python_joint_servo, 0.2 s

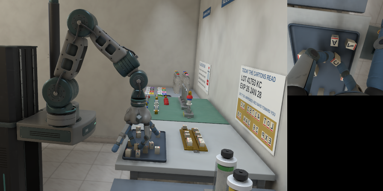R joints 67 -75 11 129 -2 39 -137, 421 -105 44, 2 3 -100, -83 56 0, 17, tips 0 -17 158, 122 0 140, 0 19 158, -122 0 140. Torso joints 588. Base. Camera 570 -1082 437, -13 97 -19, 99 14 5
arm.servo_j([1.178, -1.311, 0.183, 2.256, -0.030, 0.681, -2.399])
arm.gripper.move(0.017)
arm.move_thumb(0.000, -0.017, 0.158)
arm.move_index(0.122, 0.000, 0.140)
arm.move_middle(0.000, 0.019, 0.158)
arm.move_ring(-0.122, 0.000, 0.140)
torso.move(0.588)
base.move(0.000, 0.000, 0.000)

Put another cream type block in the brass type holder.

arm.servo_j([1.168, -1.305, 0.113, 2.228, -0.032, 0.779, -2.383])
arm.gripper.move(0.002)
arm.move_thumb(0.000, -0.015, 0.157)
arm.move_index(0.118, 0.000, 0.144)
arm.move_middle(0.000, 0.016, 0.157)
arm.move_ring(-0.118, 0.000, 0.144)
